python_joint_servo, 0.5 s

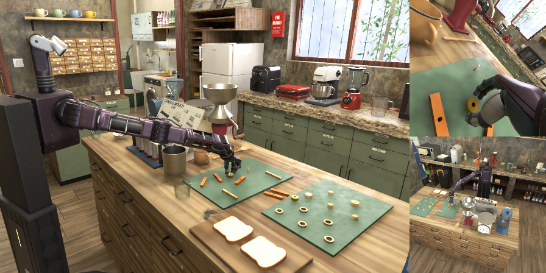R joints 69 56 -92 26 130 -41 -46, 550 -550 935, 0 0 -100, 100 -4 0, 36, tips 13 15 104, 20 63 105, 5 64 105, -9 34 56, -18 33 50. Torso joints 753. Base. Camera -499 -1152 1537, 77 55 -33, 58 -81 -1
arm.servo_j([1.209, 0.975, -1.611, 0.453, 2.268, -0.714, -0.795])
arm.gripper.move(0.036)
arm.move_thumb(0.013, 0.015, 0.104)
arm.move_index(0.020, 0.063, 0.105)
arm.move_middle(0.005, 0.064, 0.105)
arm.move_ring(-0.009, 0.034, 0.056)
arm.move_little(-0.018, 0.033, 0.050)
torso.move(0.753)
base.move(0.000, 0.000, 0.000)

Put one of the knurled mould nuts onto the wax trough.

arm.servo_j([1.183, 0.937, -1.581, 0.380, 2.292, -0.729, -0.845])
arm.gripper.move(0.034)
arm.move_thumb(0.013, 0.018, 0.104)
arm.move_index(0.020, 0.061, 0.105)
arm.move_middle(0.005, 0.061, 0.105)
